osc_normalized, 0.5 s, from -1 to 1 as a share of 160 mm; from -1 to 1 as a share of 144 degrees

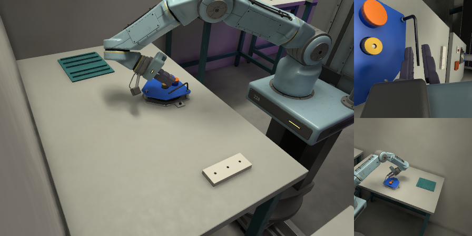R 521 -156 79, -69 53 -50, -20 53 83, 14. Base. Camera 924 502 543, -44 -65 -62, -85 52 6

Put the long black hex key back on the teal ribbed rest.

[-0.004, 0.030, -0.059, 0.018, 0.023, -0.070, 0.61, 0.000, 0.000, 0.000]
